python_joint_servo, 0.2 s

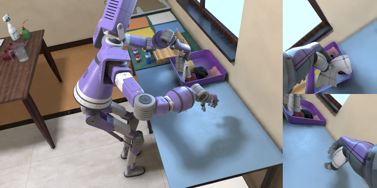R joints 99 81 -83 101 95 -41 -16, 506 -363 895, 3 1 -100, 87 50 3, 37, tips 15 21 124, 21 73 125, 4 73 125, -13 73 122. L joints 85 14 -51 114 26 -113 60, 509 3 979, 0 0 -100, -100 -1 0, 1, tips 15 -37 125, 21 -53 126, 4 -54 125, -13 -48 122. Torso joints 406. Base. Camera 67 -1238 1876, 7 75 -66, 97 -21 -13
right.servo_j([1.719, 1.422, -1.442, 1.755, 1.653, -0.711, -0.274])
right.gripper.move(0.037)
right.move_thumb(0.015, 0.021, 0.124)
right.move_index(0.021, 0.073, 0.125)
right.move_middle(0.004, 0.073, 0.125)
right.move_ring(-0.013, 0.073, 0.122)
left.servo_j([1.476, 0.250, -0.897, 1.985, 0.453, -1.977, 1.041])
left.gripper.move(0.001)
left.move_thumb(0.015, -0.037, 0.125)
left.move_index(0.021, -0.053, 0.126)
left.move_middle(0.004, -0.054, 0.125)
left.move_ring(-0.013, -0.048, 0.122)
torso.move(0.406)
base.move(0.000, 0.000, 0.000)

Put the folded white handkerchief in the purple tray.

right.servo_j([1.718, 1.421, -1.442, 1.755, 1.652, -0.710, -0.274])
left.servo_j([1.503, 0.311, -0.914, 1.991, 0.515, -1.945, 1.059])
left.gripper.move(0.000)
left.move_thumb(0.015, -0.039, 0.124)
left.move_index(0.020, -0.051, 0.125)
left.move_middle(0.004, -0.053, 0.125)
